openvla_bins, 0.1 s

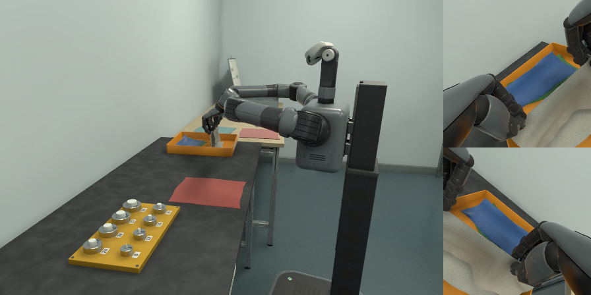R -36 -129 1902, -3 98 19, -100 -3 1, 0, tips 16 44 121, 24 56 124, 6 57 123, -13 53 121. L -59 -90 1742, -1 93 37, 97 10 -22, 0, tips 17 -40 122, 24 -48 124, 6 -48 125, -13 -48 121. Base. Camera 523, 2 -96 -28

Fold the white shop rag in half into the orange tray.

124 132 130 128 128 128 0 128 128 128 128 128 128 128 128 128 128 128 128 124 131 129 128 128 128 0 128 128 128 128 128 128 128 128 128 128 128 128 128 128 128
